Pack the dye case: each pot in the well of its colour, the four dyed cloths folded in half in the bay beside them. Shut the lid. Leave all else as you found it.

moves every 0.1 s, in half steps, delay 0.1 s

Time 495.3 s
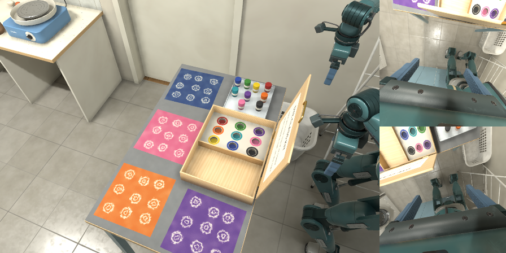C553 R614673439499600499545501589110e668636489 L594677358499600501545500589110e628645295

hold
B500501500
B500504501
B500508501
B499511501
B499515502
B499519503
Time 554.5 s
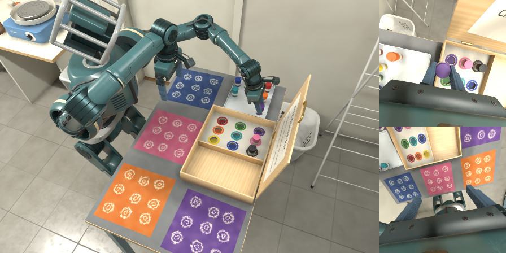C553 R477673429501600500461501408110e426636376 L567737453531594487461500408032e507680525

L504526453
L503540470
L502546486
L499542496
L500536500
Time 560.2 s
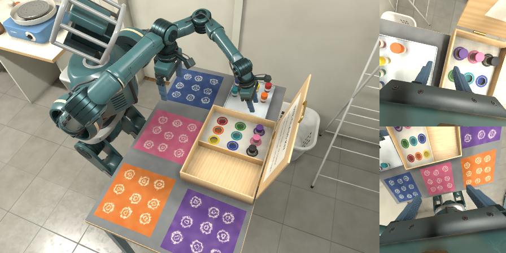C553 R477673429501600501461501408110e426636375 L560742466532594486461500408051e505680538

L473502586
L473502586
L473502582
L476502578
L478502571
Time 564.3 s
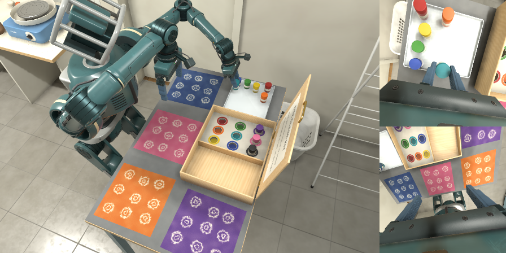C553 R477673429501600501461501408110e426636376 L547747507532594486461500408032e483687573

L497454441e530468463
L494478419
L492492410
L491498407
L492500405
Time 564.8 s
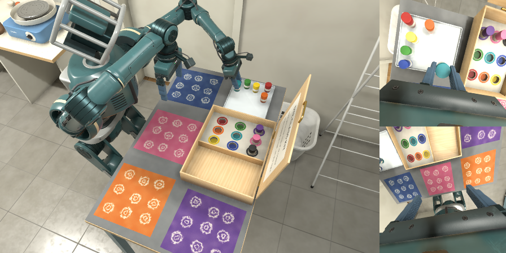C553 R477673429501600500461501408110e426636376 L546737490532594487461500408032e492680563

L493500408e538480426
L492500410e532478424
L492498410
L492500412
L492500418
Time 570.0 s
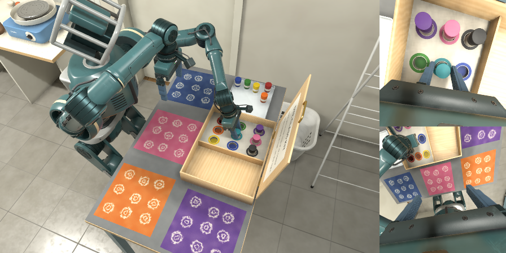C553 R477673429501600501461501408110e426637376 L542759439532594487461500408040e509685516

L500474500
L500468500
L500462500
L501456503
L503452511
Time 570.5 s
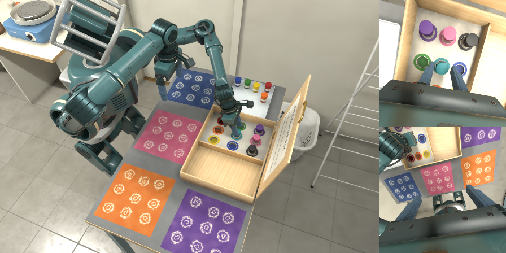C553 R477673429501600501461501408110e426637376 L542752440532594487461500408040e508681518

L504454526
L506468548
L507486565499498502511
L512496577
L514500584
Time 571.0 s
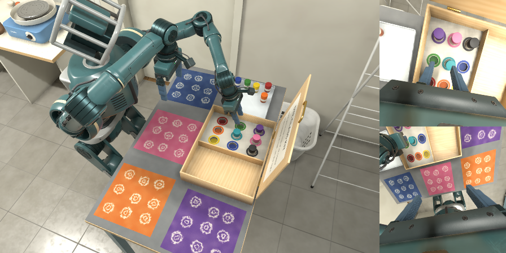C553 R477673429501600501461501408110e426637376 L543742449532594487462500408045e506677528

L512502590e479500575
L511502591
L511502591
L513502592
L513502594502500501500
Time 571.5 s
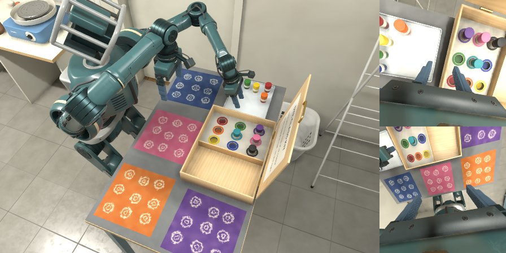C553 R477673429501600501461501408110e426637376 L546742473532594487462500408051e500679549

L511502591
L513502592
L513500588
L512500583e459512550
L511500581e462510543
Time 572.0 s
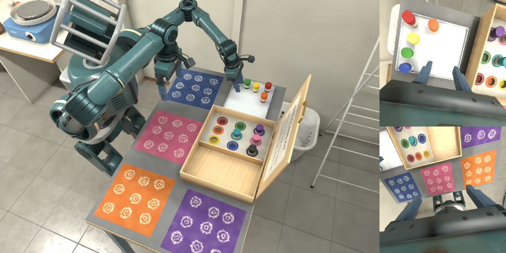C553 R477673429501600501461501408110e426637376 L549743498532594487462500408051e489684567

L510502574
L510504570
L509508566
L507514559
L505526544
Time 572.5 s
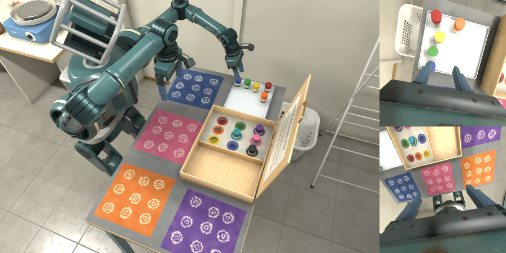C553 R477673429501600501461501408110e426637376 L552744518532594487461500408051e479688576

L504538528
L502544515
L500542506
L500538500
L500532500
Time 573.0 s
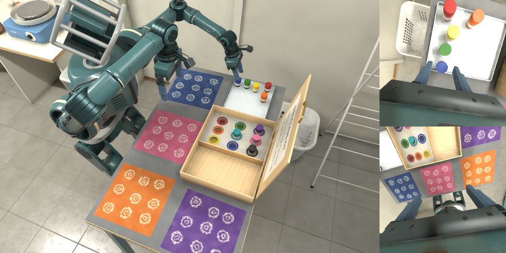C553 R477673429501600501461501408110e426637376 L553753525532594487462500408051e477691579

L500528500
L500524500
L498520499
L500514500
L500510500
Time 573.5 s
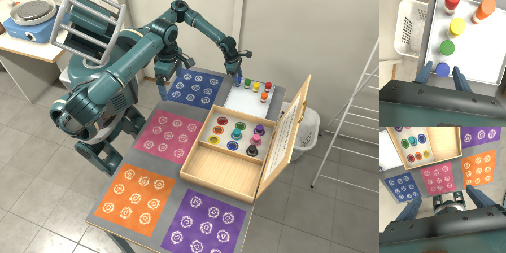C553 R477673429501600501461501408110e426637376 L553761525532594487462500408051e478692578

L500506500
hold
hold
L500500500501500498474
hold
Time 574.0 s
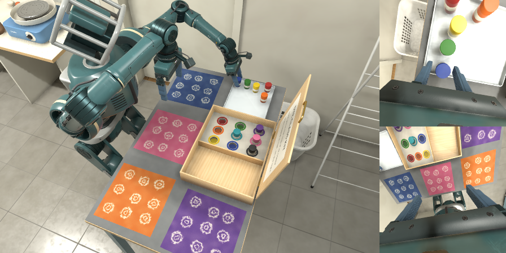C553 R477673429501600501461501408110e426637376 L553762525532594487462500408051e478692578

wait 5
L500500500500500500492
hold
hold
hold
hold
L500498500
L500494500
L500486500
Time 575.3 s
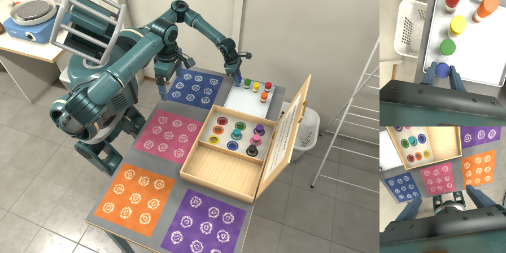C553 R477673429501600501461501408110e426637376 L553762525532594487462501408032e478692578

L500478500
L500472500
L501466498
L503458499
L501452498
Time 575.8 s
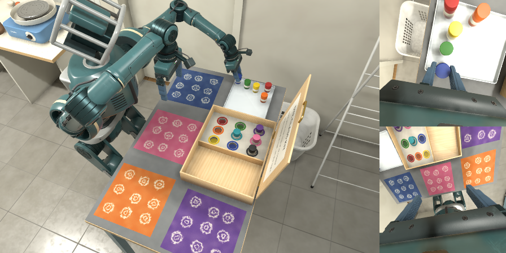C553 R477673429501600501461501408110e426637376 L553756525533594487462501408032e477692579

L501444498
L500440492e501480496
L496442472e512476489
L493452450e520482483
L488472429499500502500e532482472
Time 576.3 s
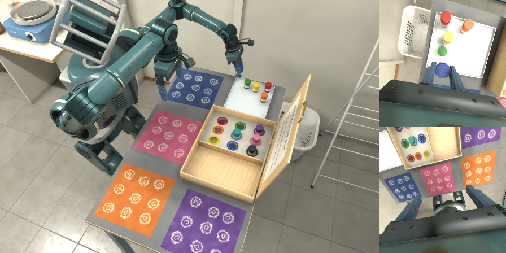C553 R477673429501600500461501408110e426636376 L553741522533594487462501408032e477688578

L486490416e538478464
L484498409e540474458
L483500407
L485498407
L483500407
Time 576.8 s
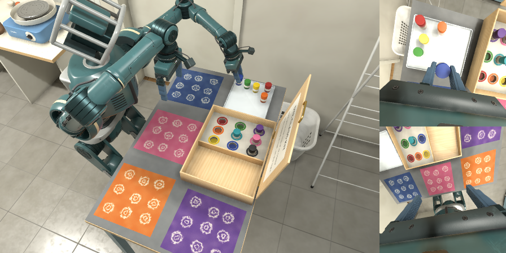C553 R477673429501600500461501408110e426637376 L549737500532594488462501408032e487682568

L485500407
L483500407
L485500407
L485500407e532480424
L484498409
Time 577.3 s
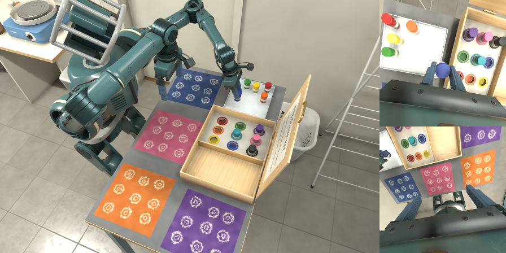C553 R477673429501600500461501408110e426636376 L545737475532594488462501408032e499678551

L484498411
L484500416
L488500419
L486500422
L488500429
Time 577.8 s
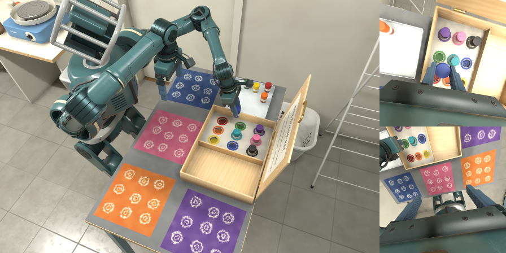C553 R477673429501600500461501408110e426637376 L541737451532594488462501408032e505675530

L488498431
L489500436e500494439
L489504440
L491510449
L493524462
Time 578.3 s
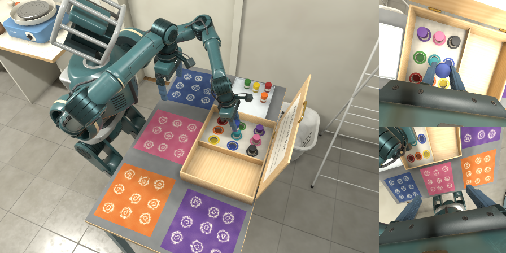C553 R477673429501600500461501408110e426637376 L538737433532594488462501408032e506674513

L496534474
L498540487
L499538496
L500536500
L500530500
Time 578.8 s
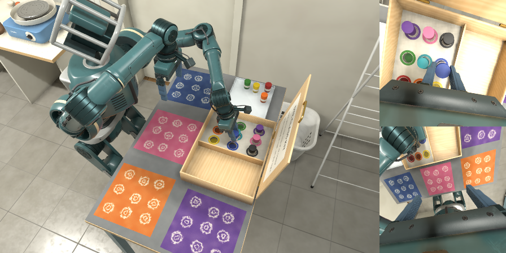C553 R477673429501600501461501408110e426637376 L537746426532594487462501408032e507679506

L499526502
L497522501
L498518499
L500514500
L500508500
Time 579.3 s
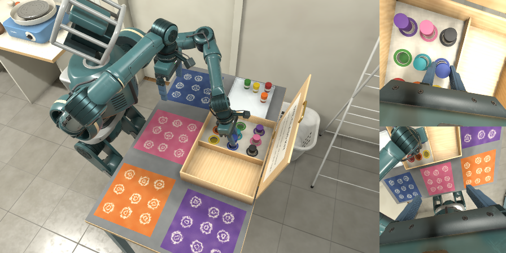C553 R477673429501600501461501408110e426637376 L537753426532594487462500408032e508682505

L500504500
hold
hold
hold
L500502500
L500506500
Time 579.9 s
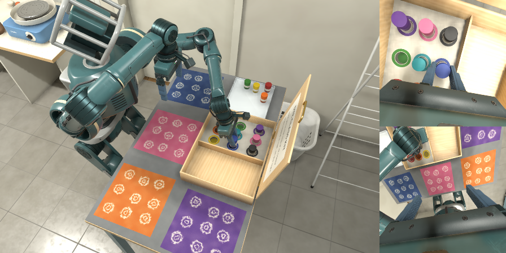C553 R477673429501600501461501408110e426637376 L537754426532594487462500408032e508683505

L500508500
L500510500
L498512499
L498512499
L500510500
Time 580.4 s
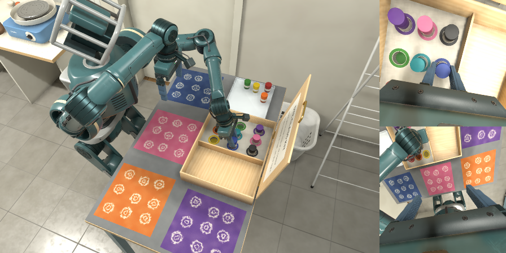C553 R477673429501600501461501408110e426637376 L536757426532594487462500408032e508684505

L502510501
L499510502
L499508502
L500506500
L500506500
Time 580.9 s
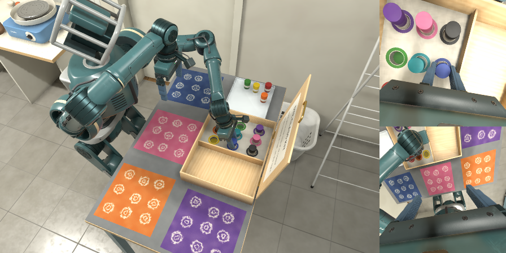C553 R477673429501600501461501408110e426637376 L536760426532594487462500408032e508686504

L500504500
L500504500
L500506500
L500500500
hold
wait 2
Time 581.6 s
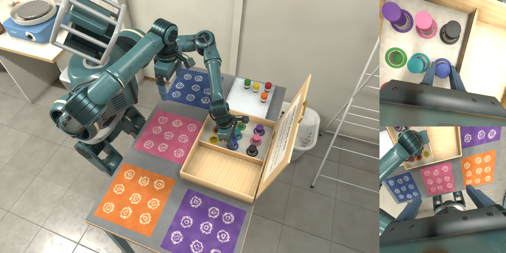C553 R477673429501600501461501408110e426637376 L536760426532594487462500408032e508686504

hold
hold
L500500500500500500510
L500500500500500500508
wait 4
L500498500
L500494500
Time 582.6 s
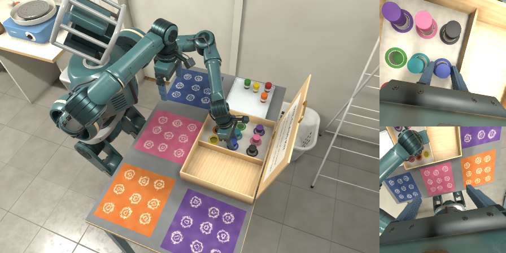C553 R477673429501600501461501408110e426637376 L536760426532594487462500408040e508686504

L500488500
L500482500
L502476501
L502472501
L500466500
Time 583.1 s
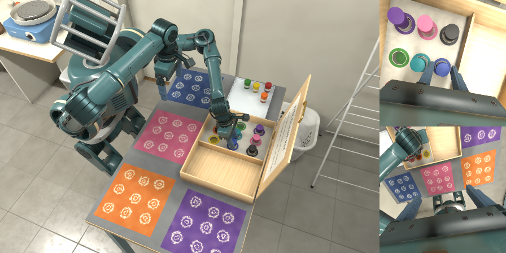C553 R477673429501600501461501408110e426637376 L537756426532594487462500408040e508684505

L500460500
L502454507
L505452516
L512464535
L517478553
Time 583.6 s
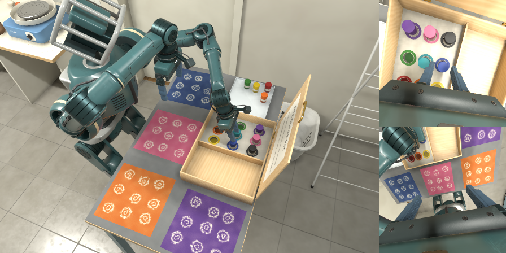C553 R477673429501600501461501408110e426637376 L537745428532594487462500408040e507679508

L521490567
L523498574500500500510
L526502579
L526502584
L525502587e487500576
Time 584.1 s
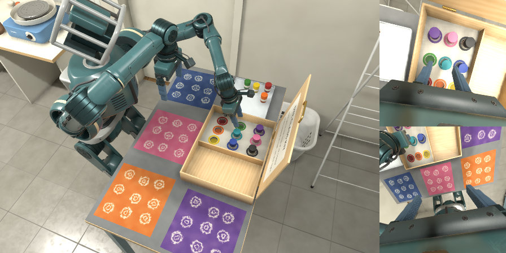C553 R477673429501600501461501408110e426637376 L543742446532594487462500408050e507678525

L527502590e483502574
L527502590e480504571
L529502589
L529500589
L527502590
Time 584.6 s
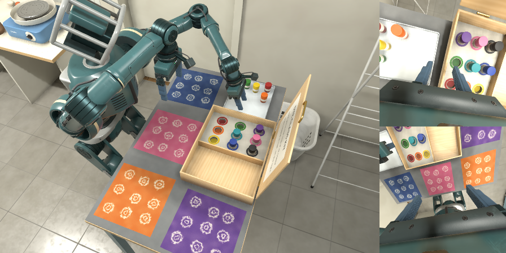C553 R477673429501600501461501408110e426636376 L550743470532594487462500408050e502679545

L525502587
L526502585
L526502584
L524502579
L523502574
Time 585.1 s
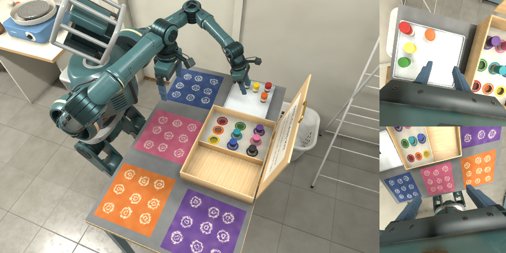C553 R477673429501600501461501408110e426636376 L557743494532594487461500408050e494683561

L522500570
L521500567e480500523
L518502562e481500521
L516510555
L513522546
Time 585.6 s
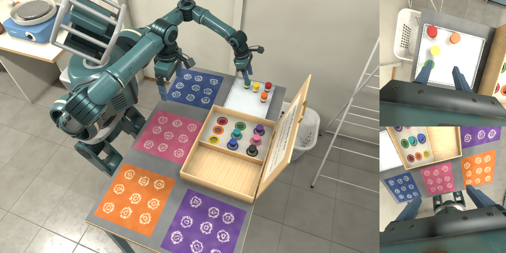C553 R477673429501600501461501408110e426637376 L562743512532594486462500408050e488685569

L511532533
L507538519
L501542509
L499540504
L499534502
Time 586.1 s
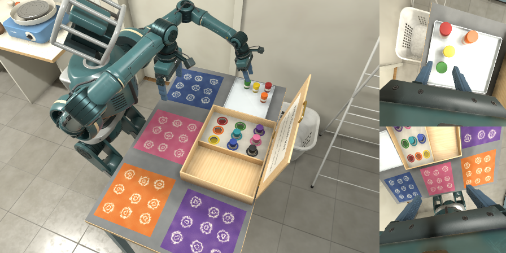C553 R477673429501600501461501408110e426637376 L565752520532594487462500408050e486688570

L500530500
L498526499
L500522500
L500518500
L500514500
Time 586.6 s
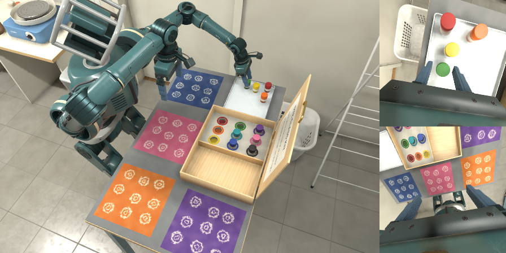C553 R477673429501600501461501408110e426637376 L565760520532594487462500408050e487690570

L500508500
L500506500
hold
hold
L500500500500500500474
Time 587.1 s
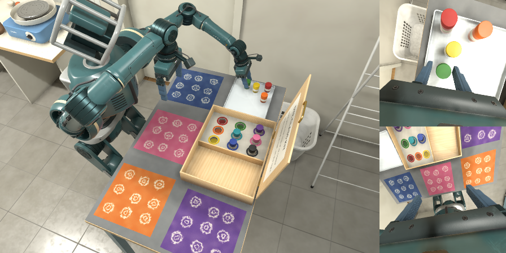C553 R477673429501600501461501408110e426637376 L565762520532594487462500408050e488691569

hold
hold
hold
hold
hold
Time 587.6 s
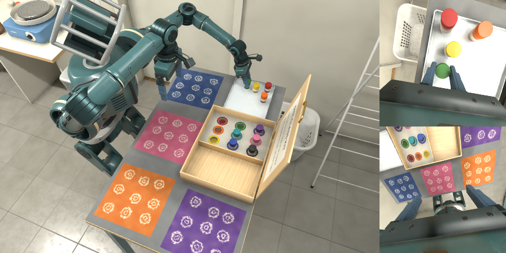C553 R477673429501600501461501408110e426637376 L565762520532594487462500408032e488691569

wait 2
L500496500
L500490500
L500482500
L500474500
L501464498
L501454498
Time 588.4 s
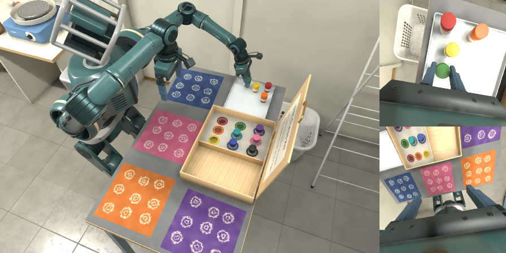C553 R477673429501600501461501408110e426637376 L565759520532594487462500408032e487690570

L501446498
L501438496
L497434484e501478496
L492436466e505474491
L485454439e517476478
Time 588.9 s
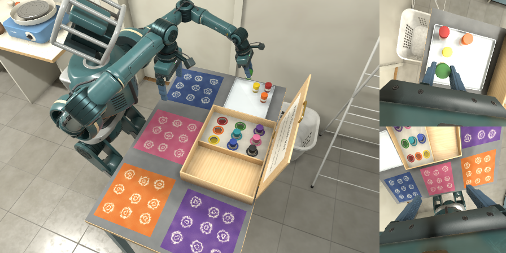C553 R477673429501600500461501408110e426637376 L564744519532594487462500408032e486687571

L481478419
L478494409
L476500409
L476500409
L477500407
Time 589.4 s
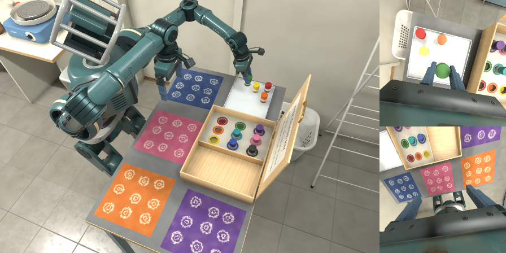C553 R477673429501600501461501408110e426636376 L559737498532594487462500408032e492682562

L476500409e530482442
L476500409e527478441
L479498414
L480498416
L480500423
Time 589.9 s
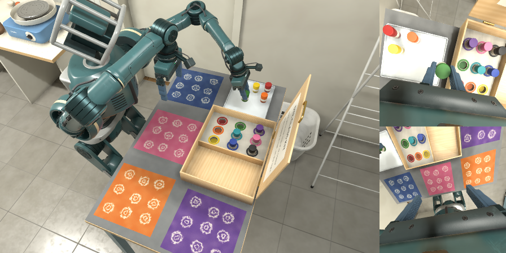C553 R477673429501600500461501408110e426637376 L553737473532594487462501408032e501677547

L482502430
L484508438
L487520448
L490534464
L493542481
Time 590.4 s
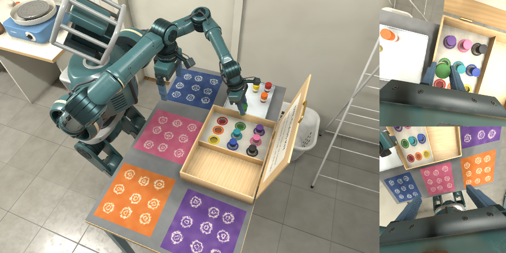C553 R477673429501600500461501408110e426637376 L548739455532594487462500408032e505677532

L498542493
L498540499
L500534500e502506492
L500528500e502504494
L500522500
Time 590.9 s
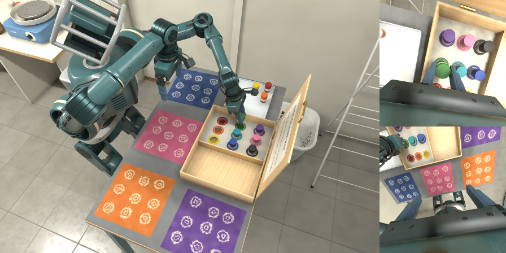C553 R477673429501600501461501408110e426637376 L548750453532594487462500408032e507681529

L499518502
L499512502
L500506500
L500504500
hold
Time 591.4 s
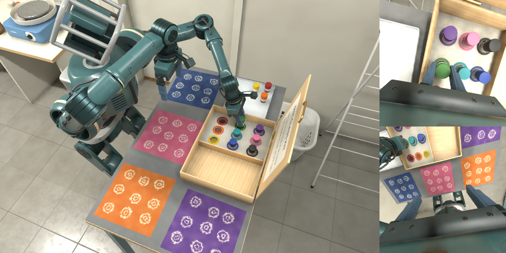C553 R477673429501600501461501408110e426637376 L548754453532594487462500408032e507683529

hold
L500498500
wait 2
L500502500
L500504500
L499508502
L499510502
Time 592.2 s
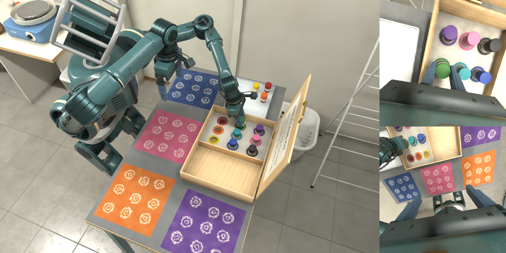C553 R477673429501600501461501408110e426637376 L548755453532594487462500408032e507683529

L498510499
L498510499
L500512500
L500510500
L500508500
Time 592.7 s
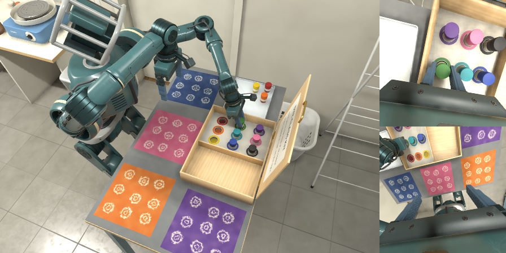C553 R477673429501600501461501408110e426637376 L548758453532594487462500408032e508684528

L500508500
L500506500
L500504500
L500504500
L500504500
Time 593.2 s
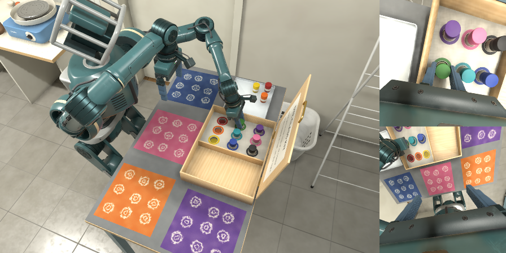C553 R477673429501600501461501408110e426637376 L548760453532594487462500408032e508685528

L500504500
L500504500
L498506499
L500500500
hold
hold
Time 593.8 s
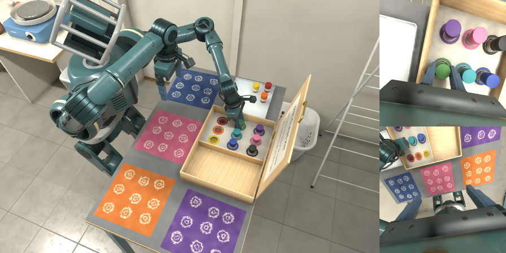C553 R477673429501600501461501408110e426637376 L548760453532594487462500408032e508686528

hold
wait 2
L500500500500500500510
L500500500500500500508
hold
hold
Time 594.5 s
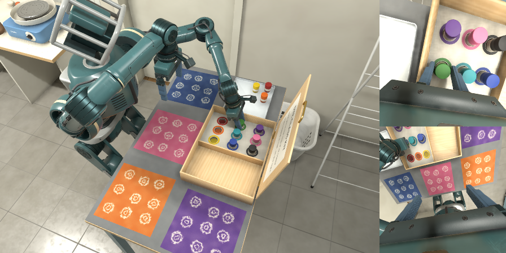C553 R477673429501600501461501408110e426637376 L548760453532594487462500408040e508686528

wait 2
L500498500
L500492500
L500484500
L500478500
L500472500
L500464500
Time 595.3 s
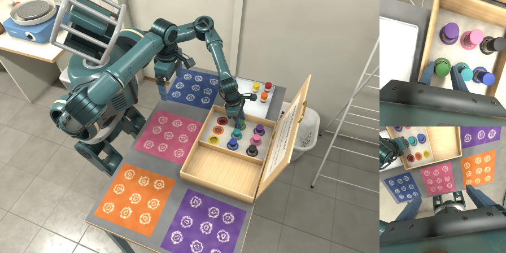C553 R477673429501600501461501408110e426637376 L548757453532594487462500408040e508684528

L502456501
L505450506
L510452522
L519460539500502500510
L526478556
